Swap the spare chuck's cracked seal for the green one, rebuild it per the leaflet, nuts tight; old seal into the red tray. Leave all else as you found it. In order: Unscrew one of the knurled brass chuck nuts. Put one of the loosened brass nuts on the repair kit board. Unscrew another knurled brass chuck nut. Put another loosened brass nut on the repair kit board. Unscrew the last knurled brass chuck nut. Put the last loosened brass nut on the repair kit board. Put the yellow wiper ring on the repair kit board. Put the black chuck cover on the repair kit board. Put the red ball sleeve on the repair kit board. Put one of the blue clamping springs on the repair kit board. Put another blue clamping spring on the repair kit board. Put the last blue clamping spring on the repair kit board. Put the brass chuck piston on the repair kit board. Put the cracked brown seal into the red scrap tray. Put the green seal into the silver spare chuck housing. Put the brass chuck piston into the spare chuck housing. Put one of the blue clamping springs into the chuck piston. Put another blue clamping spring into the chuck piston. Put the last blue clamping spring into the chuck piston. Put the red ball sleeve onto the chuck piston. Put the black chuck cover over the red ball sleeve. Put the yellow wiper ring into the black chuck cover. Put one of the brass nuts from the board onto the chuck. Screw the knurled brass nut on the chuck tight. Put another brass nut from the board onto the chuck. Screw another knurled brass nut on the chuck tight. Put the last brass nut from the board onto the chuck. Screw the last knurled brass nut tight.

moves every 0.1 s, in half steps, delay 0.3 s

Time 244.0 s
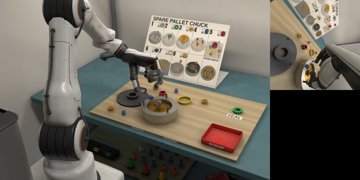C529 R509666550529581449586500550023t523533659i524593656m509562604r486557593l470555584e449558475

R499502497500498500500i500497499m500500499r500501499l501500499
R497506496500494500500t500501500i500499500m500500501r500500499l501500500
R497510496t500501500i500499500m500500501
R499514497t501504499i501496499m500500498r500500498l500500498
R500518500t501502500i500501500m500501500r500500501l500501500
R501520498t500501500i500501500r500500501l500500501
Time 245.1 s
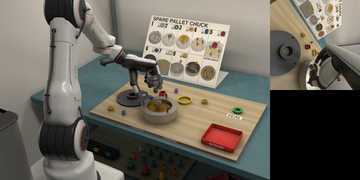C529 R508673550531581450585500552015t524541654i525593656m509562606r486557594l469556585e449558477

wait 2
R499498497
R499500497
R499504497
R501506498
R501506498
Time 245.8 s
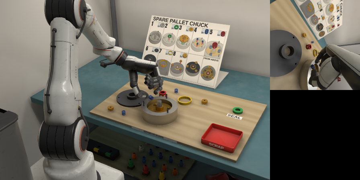C529 R508674550531581450585500552015t524541654i525593656m509562606r486557594l469556585e450559478

R501506498
R500506496
hold
hold
hold
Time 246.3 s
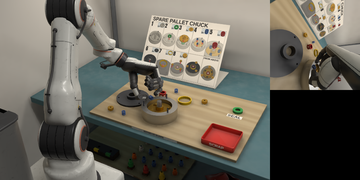C529 R508676550531581450585500552015t524541654i525593656m509562606r486557594l469556585e450559479

Rt500504500i500496500
Rt500506500i500495500
Ri500495500
Ri500495500
Ri500495500
Rt500501500i501495500
Rt500502501i501495500
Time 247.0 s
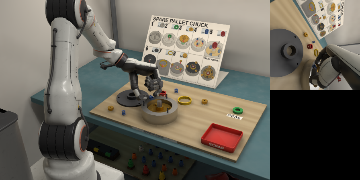C529 R508676550531581450585500552008t524546654i525589657m509562606r486557594l469556585e450560479

Rt500503500i501494499
Rt500504500i500496500
Rt500500499i500499499
Rt500502498i500498498m500500497r500501498l501500498
Rt501502498m500499495r500500496l501501496
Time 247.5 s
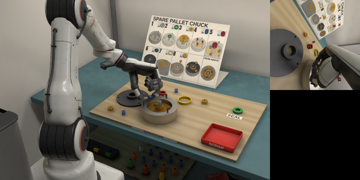C529 R508676550531581450585500552002t524548655i526582657m509562606r486557594l469556585e450560479

Rt501503499i501497499r500500496
Ri500497500m500500495r500500496l501501496
Rm500500495r500500496l500501497
Rr500500496l500501497
Rm500501497r500501497l500501497
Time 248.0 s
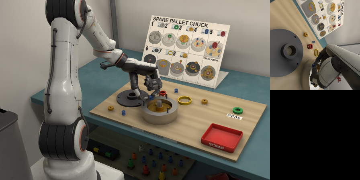C529 R508676550531581450585500552000t524549654i526580656m509561601r486557590l470556581e450560479

hold
Rm500501498r499502498
hold
R500500496
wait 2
R501494498
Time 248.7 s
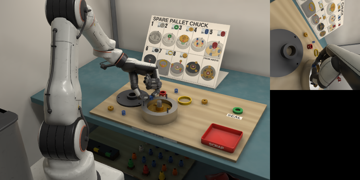C529 R508676550531581450585500552001t524549654i526580657m509562595r486559584l469558576e450559479

R501488498
R501480498t500504499i500497498
R499472497
R499466497
R501464498
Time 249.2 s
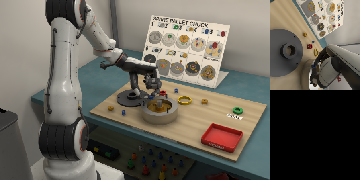C529 R508675550531581450585500552001t524549654i526580657m509562594r485559584l469558576e450559478

R501462498
R501462498
R499464497
R501462498
R511464501505500503500
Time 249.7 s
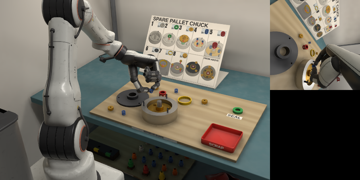C529 R508667550531581450585500553001t524549655i526580657m509562594r485559584l469558576e449557474

R521472507511500506500
R533484511518500510500
R540496515523500513500
R548502517528500515500i500497499
R551506519532500517500i500498500
